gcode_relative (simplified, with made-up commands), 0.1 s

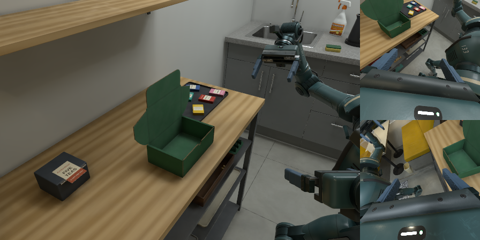R 382 -198 1183, 18 84 -51, 93 -31 -18, 110. L 271 262 1194, 31 -78 -55, -94 -35 -4, 110. Base. Camera 407 689 1558, 27 -79 -55, -95 -32 0

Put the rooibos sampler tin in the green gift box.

M100 (base) 17.0 -5.6 -1.7
